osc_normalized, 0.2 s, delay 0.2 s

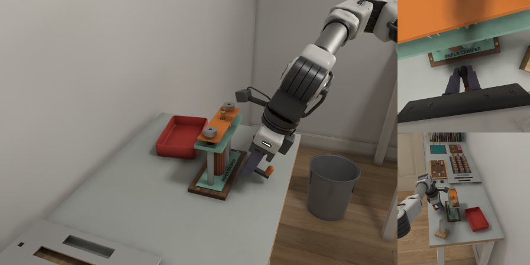R 664 173 34, 38 6 -92, 16 -99 0, 18. Base. Camera 449 726 451, 46 -74 -49, -86 -51 -2

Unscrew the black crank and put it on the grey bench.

[0.002, 0.005, -0.003, 0.000, 0.000, 0.000, 0.42, 0.000, 0.000, 0.000]
